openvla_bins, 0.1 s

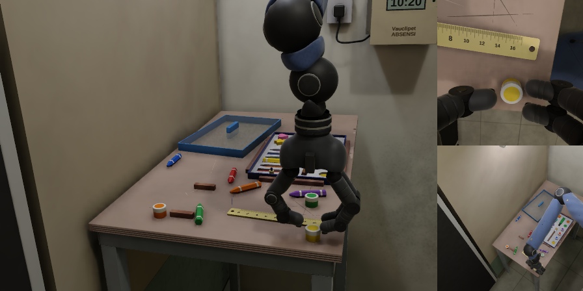R 167 144 818, 6 94 33, 96 4 -29, 29, tips 0 -26 158, 15 25 161, -15 25 161. Base. Camera 437, -5 -94 -32

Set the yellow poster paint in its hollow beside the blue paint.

128 132 129 128 128 128 49 128 128 128 128 128 128 128 128 128 128 128 128
